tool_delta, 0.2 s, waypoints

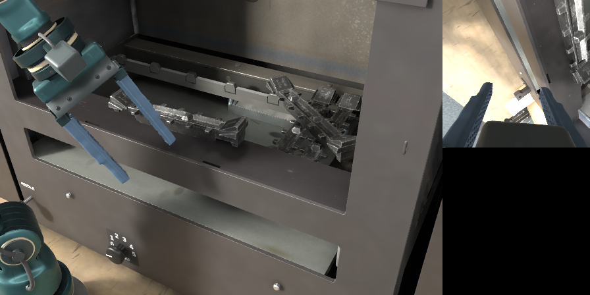R -104 341 480, 51 86 -1, 78 -45 43, 59. Camera 489, -2 57 82, 100 3 0

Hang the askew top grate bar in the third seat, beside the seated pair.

R505536488497506553475
